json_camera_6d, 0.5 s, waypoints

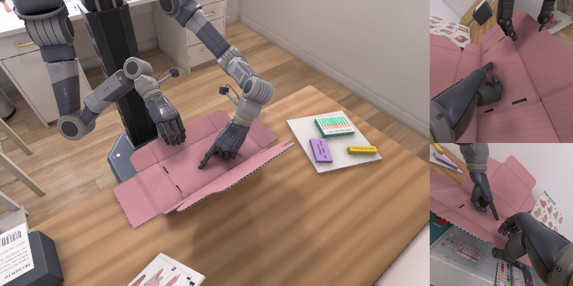R -120 -21 790, 20 83 52, 55 35 -76, 39, tips 15 18 125, 21 72 125, 4 72 126, -12 72 122, -28 74 109. L 32 39 814, -1 63 78, 67 -57 47, 0, tips 29 -82 84, 26 -147 93, 6 -40 67, -10 -38 58, -22 -38 55. Base. Camera 639, 2 -63 -77
{"right": {"position": [-0.120, -0.021, 0.790], "rotation": [0.814, -0.437, 0.383, 0.546, 0.350, -0.762], "gripper": 0.039, "thumb": [0.015, 0.018, 0.125], "index": [0.021, 0.072, 0.125], "middle": [0.004, 0.072, 0.126], "ring": [-0.012, 0.072, 0.122], "little": [-0.028, 0.074, 0.109]}, "left": {"position": [0.032, 0.039, 0.814], "rotation": [-0.741, -0.527, 0.415, 0.671, -0.573, 0.470], "gripper": 0.000, "thumb": [0.029, -0.082, 0.084], "index": [0.026, -0.147, 0.093], "middle": [0.006, -0.040, 0.067], "ring": [-0.010, -0.038, 0.058], "little": [-0.022, -0.038, 0.055]}, "base": [0.000, 0.000, 0.000]}

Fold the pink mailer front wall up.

{"right": {"position": [-0.120, -0.020, 0.789], "rotation": [0.814, -0.435, 0.384, 0.548, 0.359, -0.755], "gripper": 0.021, "thumb": [0.015, 0.026, 0.124], "index": [0.021, 0.072, 0.126], "middle": [0.004, 0.072, 0.126], "ring": [-0.012, 0.072, 0.122], "little": [-0.028, 0.074, 0.109]}, "left": {"position": [0.034, 0.040, 0.815], "rotation": [-0.741, -0.527, 0.416, 0.671, -0.580, 0.461], "gripper": 0.000, "thumb": [0.032, -0.089, 0.078], "index": [0.029, -0.149, 0.089], "middle": [0.005, -0.040, 0.064], "ring": [-0.010, -0.038, 0.058], "little": [-0.022, -0.038, 0.055]}, "base": [0.000, 0.000, 0.000]}
